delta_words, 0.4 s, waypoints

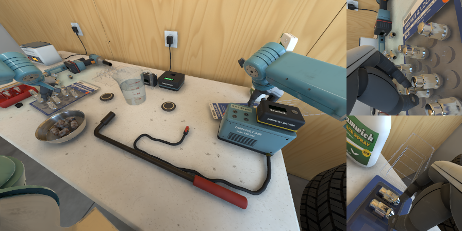R 338 304 361, 0 98 17, 100 0 1, 16, tips 15 25 125, 15 68 125, 7 44 74. L -582 315 440, -54 84 -9, 23 4 -97, 6, tips 17 -33 125, 17 -62 126, 7 -46 63. Base. Head 30 45. Camera 362, 0 71 71, 100 0 0

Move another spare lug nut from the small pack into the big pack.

R near 1 close 1t500500500i500500500m500500500 L right 2 up 34 near 9 tipaway 0 open 5t500503500i500497500m500501504 B500500500 E499500
